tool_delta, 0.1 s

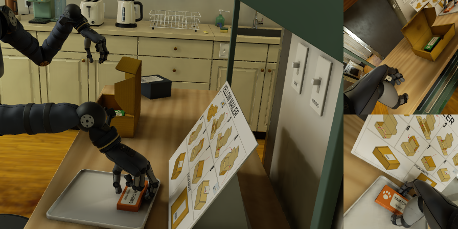R -67 541 872, 0 100 1, 99 0 -15, 61, tips 15 9 124, 23 85 125, 6 85 125, -10 40 66, -21 39 59. L -300 401 1670, 8 100 -3, -93 8 35, 30, tips 15 -24 124, 24 -70 125, 6 -70 125, -10 -40 66, -21 -39 60. Base. Camera 1425, 2 35 94, 100 -5 0

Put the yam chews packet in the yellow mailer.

R500500503500499500499t500500500i501500500m500500500r500500500l500500500 L500500500500500500501t500500501i500501500m500500500r499500500l500500500 B500500500
